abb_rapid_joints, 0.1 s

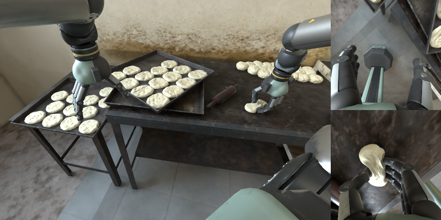R joints 1 126 -37 94 -51 34 -80, 329 -684 798, 2 0 -100, -99 12 -2, 28, tips 0 -42 145, 23 2 147, 0 4 147, -23 3 147. L joints 134 -16 -126 64 -64 59 -100, 549 -101 939, 0 0 -100, 0 -100 0, 126, tips 0 76 145, 23 -74 147, 0 -74 147, -23 -74 147. Torso joints 519. Camera 123 -49 1253, 62 -41 -67, -55 -83 0
T_ROB_R: MoveAbsJ [1.1,126.2,-37.2,93.9,-50.6,33.6,-79.5], vmax, fine, tool0;
T_ROB_R: g_MoveTo 27.6;
T_ROB_R: Set_thumb [0.0,-41.5,145.1];
T_ROB_R: Set_index [23.0,2.1,147.0];
T_ROB_R: Set_middle [0.0,3.8,147.0];
T_ROB_R: Set_ring [-23.0,2.8,147.1];
T_ROB_L: MoveAbsJ [134.4,-15.9,-126.0,64.1,-64.2,58.9,-100.3], vmax, fine, tool0;
T_ROB_L: g_MoveTo 126.1;
T_ROB_L: Set_thumb [0.0,75.7,144.9];
T_ROB_L: Set_index [23.0,-74.1,146.5];
T_ROB_L: Set_middle [0.0,-74.1,146.5];
T_ROB_L: Set_ring [-23.0,-74.1,146.5];
Set_torso [518.9];

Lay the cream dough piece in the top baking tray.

T_ROB_R: MoveAbsJ [9.6,126.2,-43.0,97.4,-47.3,30.6,-79.0], vmax, fine, tool0;
T_ROB_R: g_MoveTo 12.6;
T_ROB_R: Set_thumb [0.0,-37.3,145.0];
T_ROB_R: Set_index [23.0,1.0,146.2];
T_ROB_R: Set_middle [0.0,2.9,146.2];
T_ROB_R: Set_ring [-23.0,1.5,146.3];
T_ROB_L: MoveAbsJ [134.5,-15.8,-125.9,64.3,-64.2,58.8,-100.2], vmax, fine, tool0;
